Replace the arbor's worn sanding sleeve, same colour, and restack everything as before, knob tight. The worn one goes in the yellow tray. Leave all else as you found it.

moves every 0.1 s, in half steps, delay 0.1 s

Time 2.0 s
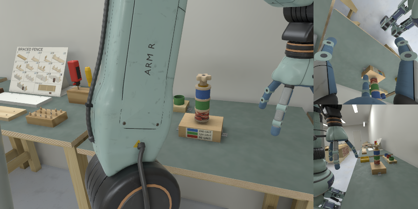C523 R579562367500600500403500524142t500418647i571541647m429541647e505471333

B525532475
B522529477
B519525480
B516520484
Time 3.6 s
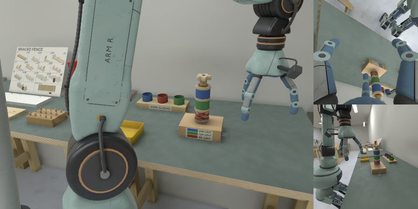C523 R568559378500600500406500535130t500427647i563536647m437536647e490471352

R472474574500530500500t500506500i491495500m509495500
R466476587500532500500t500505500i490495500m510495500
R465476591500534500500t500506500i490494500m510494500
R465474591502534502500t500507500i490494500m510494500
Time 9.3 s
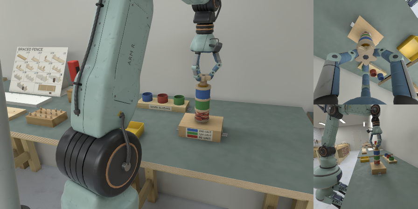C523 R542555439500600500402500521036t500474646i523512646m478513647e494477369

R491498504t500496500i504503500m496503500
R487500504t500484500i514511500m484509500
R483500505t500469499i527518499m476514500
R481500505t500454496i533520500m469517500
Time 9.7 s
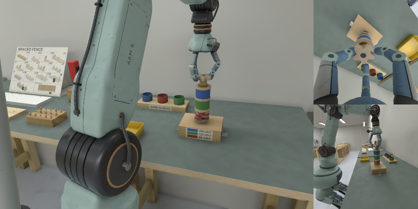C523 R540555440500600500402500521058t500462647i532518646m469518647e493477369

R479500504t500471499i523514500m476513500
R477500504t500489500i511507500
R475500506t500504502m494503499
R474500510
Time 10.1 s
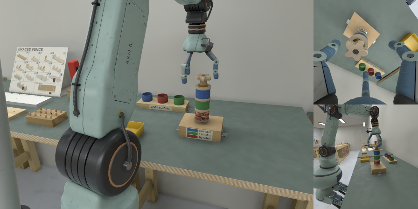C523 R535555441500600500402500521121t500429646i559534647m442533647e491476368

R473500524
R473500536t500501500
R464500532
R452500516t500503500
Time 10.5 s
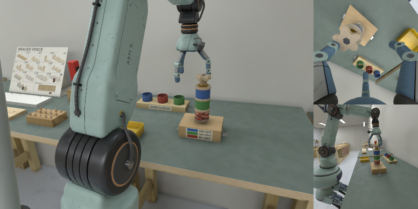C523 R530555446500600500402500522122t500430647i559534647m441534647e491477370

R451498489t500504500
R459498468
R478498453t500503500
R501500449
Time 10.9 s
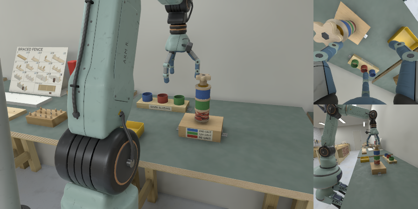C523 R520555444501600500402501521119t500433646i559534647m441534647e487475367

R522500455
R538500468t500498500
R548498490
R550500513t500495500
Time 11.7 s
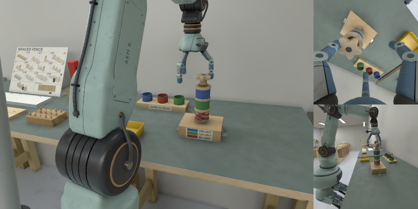C523 R532555442500600499402500522122t500429647i559534647m441534647e490476367

R459498527t500502500
R450500507t500504500
R452500483t500505500
R462498463t500506500
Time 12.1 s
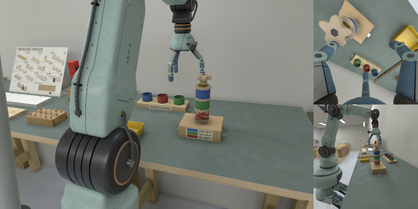C523 R524555447500600500402501521122t500429646i559534647m441534647e489477370

R485498450
R507498448
R528500458
R543500473t500498500
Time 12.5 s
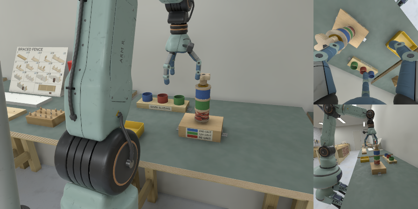C523 R521555437500600500402500521118t500435646i559534647m441534647e485473362

R549500497t500496500
R549500519t500494500
R535500541t500495500
R515502551t500497500
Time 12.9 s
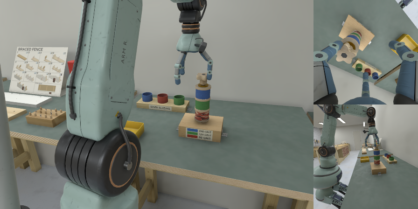C523 R531554437500600500402500522120t500432647i559534647m441534647e488474363

R489502549
R468500541
R455498522t500503501
R451500501t500504501
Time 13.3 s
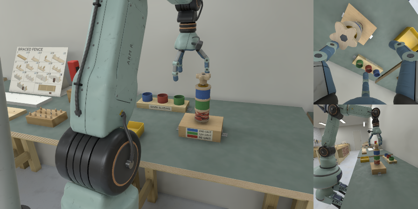C523 R528554447500600499402500522123t500428646i559534647m441534647e490477370

R456500476t500506501
R469498458t500505501
R493498448t500502500
R513500450t500501500
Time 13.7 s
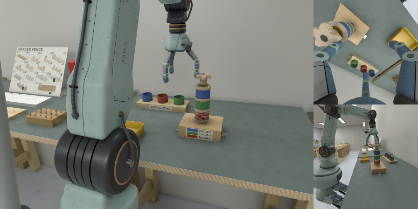C523 R520554442501600500402501521119t500433647i559534647m441534647e486474365

R533500463
R546500480t500498499
R550500505t500496499
R546500527t500494499
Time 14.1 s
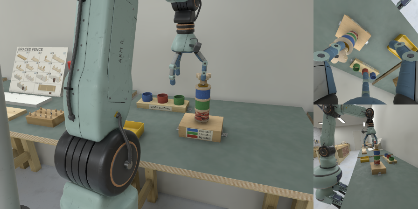C523 R527554435500600500402500522117t500437647i559534647m441534647e486472361

R528500546t500496499
R507500554t500497500
R483500548t500499500
R465500534
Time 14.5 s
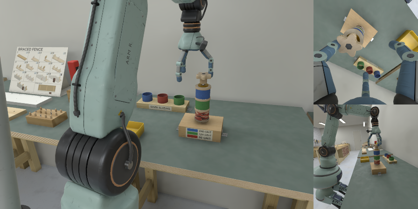C523 R532554444500600499402500522122t500429646i559534647m441534647e491476368

R453500514t500503501
R450500493t500504501
R459500470t500506501
R474498453t500505501
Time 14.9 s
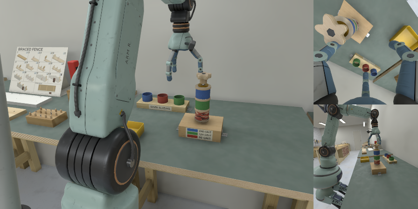C523 R522554446501600500402501521121t500430647i559534647m441534647e488476369

R497498447t500502500
R519500453
R538500468
R549500486t500497499
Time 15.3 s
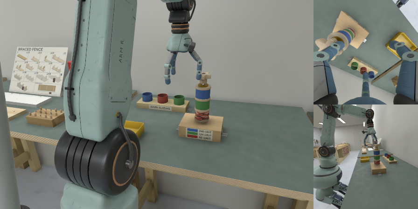C523 R523554436500600500402500521118t500436647i559534647m441534647e485472361

R549500511t500495499
R543500534t500494499
R522500549
R501500553t500498500
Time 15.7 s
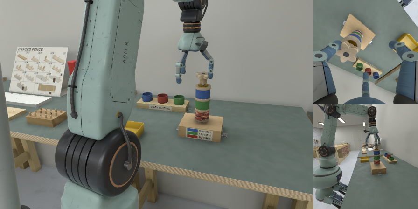C523 R532554439500600500402500522121t500431646i559534647m441534647e489474364

R478500543
R466500532
R475500528t500502500
R491500525
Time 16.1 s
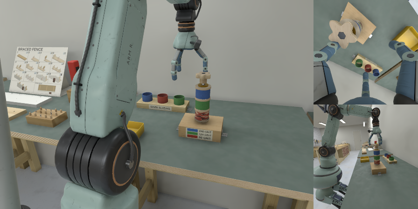C523 R527554448500600499402500521122t500430646i559534647m441534647e490477371

R502500525
R507500519
R519500497
R536500472
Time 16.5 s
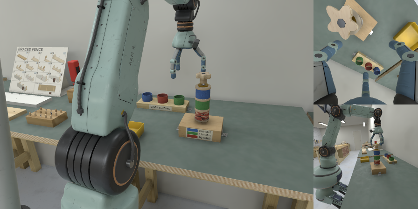C523 R528554452500600499402500521121t500432646i559534647m441534647e491479375

R549498452
R556496447
R549498454
R537500466
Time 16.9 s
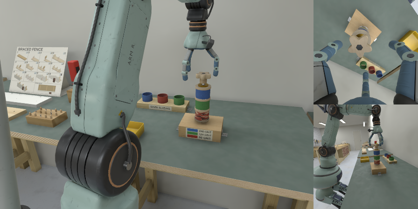C523 R539553442500600500402500522121t500432646i559534647m441534647e493478370

R520500481
R507500493
hold
hold
R500500502500496500500t500506501i495497500m505497500
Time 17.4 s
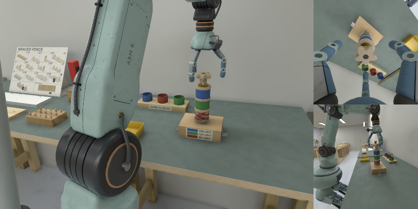C523 R542553439500600500402500521121t500432646i559534647m441534647e493477369

R502498500500492500500t500512501i490494500m510494500
Rt500511500i490494500m510494500
R500500500500498500500t500508500i490494500m510494500
Rt500504500i490494500m511494500
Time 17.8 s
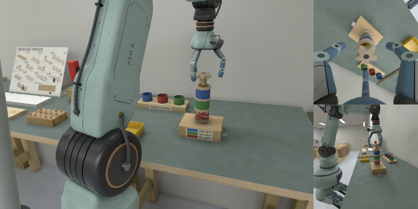C523 R543553439500600500402500518102t500441647i551530647m449529647e494477369

Rt500504500i490494500m511494500
Rt500505500i490494500m511494500
Rt500507500i490494500m510494500
Rt500508500i490494500m510494500
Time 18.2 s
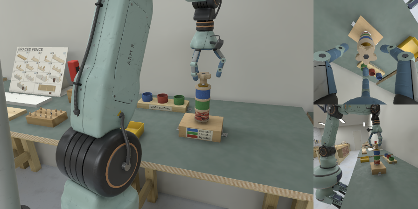C523 R543553439500600500402500518081t500447647i540523647m461523647e494477369

Rt500511500i490494500m511494500
Rt500512500i489494500m511494500
Rt500512500i489494500m511494500
Rt500512500i489494500m511494500
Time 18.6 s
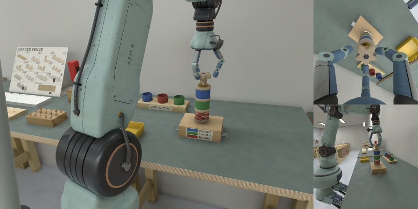C523 R543553439500600500402500518055t500459647i528517647m473516647e494477369

Rt500513500i489493500
Rt500513500i500500499m500500499
Rt500502499i496497498m505497498
Rt500505497i488493494m514491493
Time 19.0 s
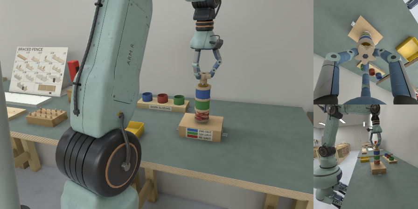C523 R542553439500600500402500518038t500472648i522513648m477514648e494477369

Rt500509495i480488490m522486489
Rt500515493i476487487m525484486
Rt500515494i477489488
hold
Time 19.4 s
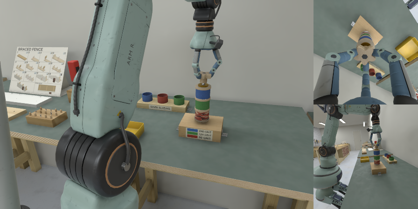C523 R542553439500600500402500518035t500472646i521511646m479513647e494477369

Rm523486488
hold
R502492500i478490489
R502486500
R502484500
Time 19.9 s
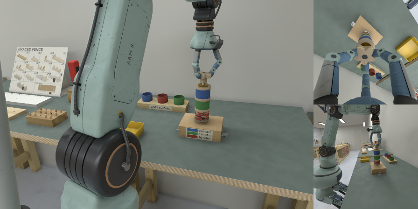C523 R542552439500600500402500518034t500472646i519512646m479514647e493477369

R502484500i481490490m522483487
Ri489488493m512486492
Rt500514495i492490495m508487494
Rt500511496i495491497m505489496
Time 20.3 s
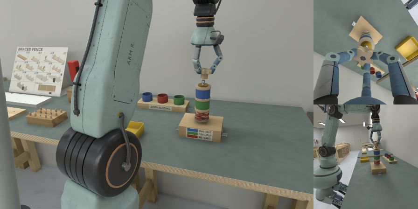C523 R543550439500600500402500518027t500471646i513512644m487512645e493477368

Ri496491497m504489496
R500496500t500513495
R500486500t500515494m504489496
R503476496i497491497
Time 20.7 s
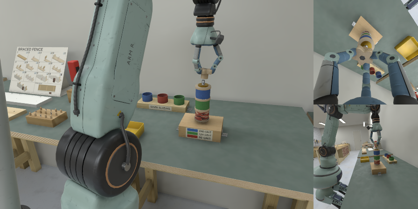C523 R543550439500600500402500518028t500469647i513511645m486510645e493477368

R510476488500502498500
R517484475502504498500t500514495i498490498m503489497
R527512460503506496500
R536542449503506494500
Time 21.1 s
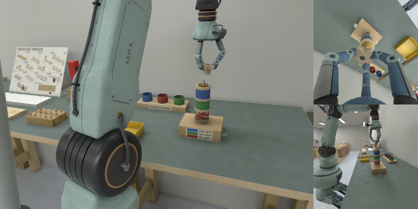C523 R545545436501600501402501519028t500469646i514511645m486510645e493476366

R541560442505508495500i499490498m502488497
R544566439505510495500t500516494i497489496m503487495
R544570437503510494500t500518493i495487495m505486494
R544574439503508492500t500520492i494486494m507485493
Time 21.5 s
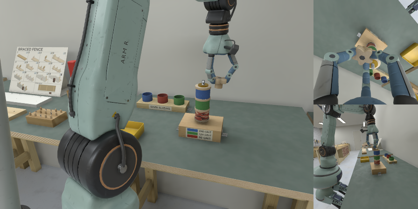C523 R553557424504600504403503525028t500469647i514510645m486509645e492474361

R539578444505508493500m506485494
R534582449505510493500i495487495m505485494
R530588457503508494500
R524592466503506496500
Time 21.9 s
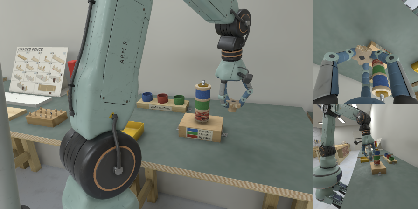C523 R562574412509599507405507532027t500468647i514509645m486509645e494474360

R519596473i496486495
R514596478
R508582489498500498500
R503568494
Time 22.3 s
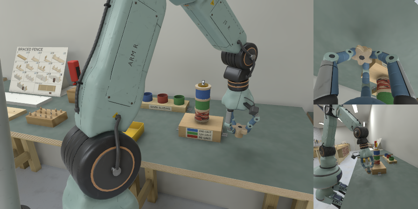C523 R566595406511599508406507534027t500468647i514509645m486508645e502478365

R500544498i497486495m504486495
R500524500
R500510500t500516494i500491498m500491498
hold
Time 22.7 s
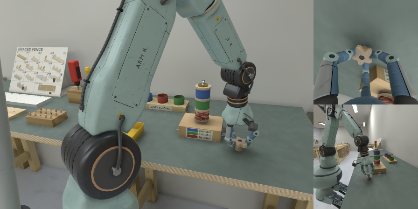C523 R567605405512599507406508534027t500468647i514509645m486508645e507481368

hold
hold
R498502500t500508498i499496499m501496499
Rt500499500i499500500m501500500
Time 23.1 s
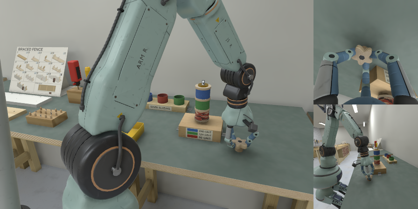C523 R567606405512599507406508534028t500468647i514509645m486509645e508482369

R500502500t500498500i502501500m498501500
Rt500496500i504502500m496502500
Rt500491500i516508501m484508501
Rt500477499i529515500m469517500
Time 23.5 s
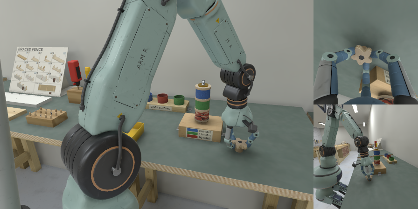C523 R567606405512599507406508534034t500464647i516511645m484510645e508482369

Rt500482499i524513501m475513501
R500498500t500493499m485508500
R500486500t500504500
R500470500
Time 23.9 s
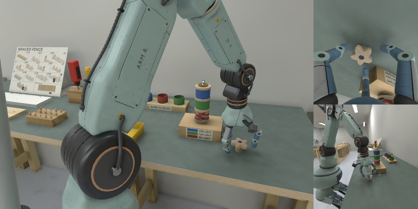C523 R567606405512599507406508534084t500447646i541524646m458524646e508482369

R500444500
R500420502
R495404507
R490400512
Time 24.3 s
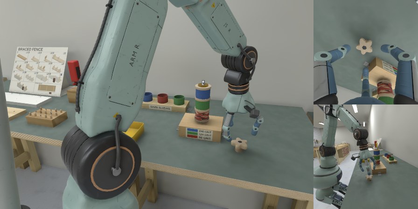C523 R567592405512599508406509534082t500451646i542525646m458524646e502478364

R484402523
R478408533
R470414543499500504500
R462422554497500508500
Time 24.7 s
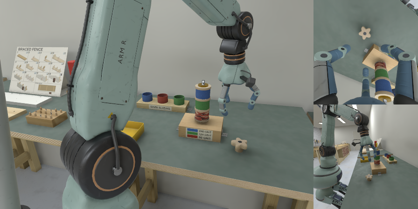C523 R562571411512599507406509534082t500451646i542525646m458524646e493473359

R454434563494500509500
R451446568494500511500
R448456574494500511500
R448468574494500509500
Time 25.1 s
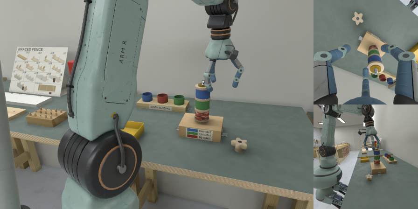C523 R552557425505600503406504534082t500451646i542525646m458524646e491473360

R454490563495500507500
R467510547497500506500
R483522525
R494526509
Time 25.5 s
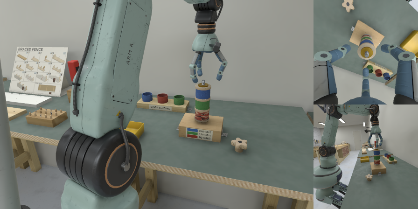C523 R543555437501600499406501534082t500451646i542525646m458524646e493476367

R498518502
hold
hold
hold
R500508500t500505500i496497500m504498500
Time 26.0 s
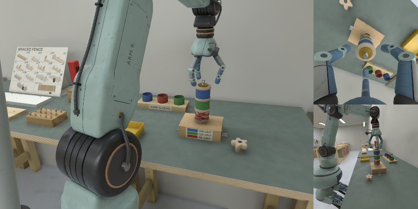C523 R543558438500600500406501534082t500451646i542525646m458524646e494477369

R500520500
R500536498t500505500i496497500m504498500
R500544498500498502500t500504500i496498500m504498500
R502538500t500504500i494497500m506497500
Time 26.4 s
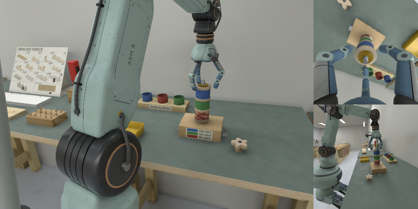C523 R543564437500600500406500534073t500456647i539522646m462522646e494477369

R502526500500500500500t500502500i498499500m502499500
R500512500t500507499i492496499m508495499
Rt500499500i501500500m499500500
Rt500499500i501501500
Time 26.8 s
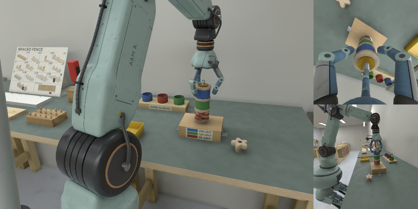C523 R543569437500600500406500534061t500461646i533519646m467519646e495478371

hold
Rt500506500i495497500m505497500
Rt500512500i490494500m510494500
Rt500512500
